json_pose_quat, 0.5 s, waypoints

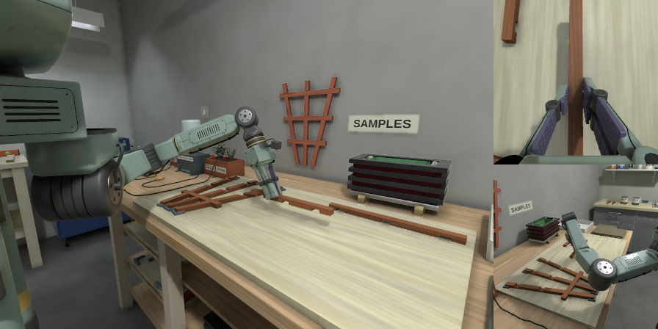R 703 -58 86, 2 -45 -90, -100 -3 0, 21. Base. Camera 144 -514 311, 68 70 -19, 71 -70 -2
{"arm": {"position": [0.703, -0.058, 0.086], "rotation": [0.158, 0.697, -0.679, 0.166], "gripper": 0.021}, "base": [0.000, 0.000, 0.000]}

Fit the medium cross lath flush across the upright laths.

{"arm": {"position": [0.717, 0.150, 0.086], "rotation": [0.159, 0.695, -0.683, 0.162], "gripper": 0.000}}
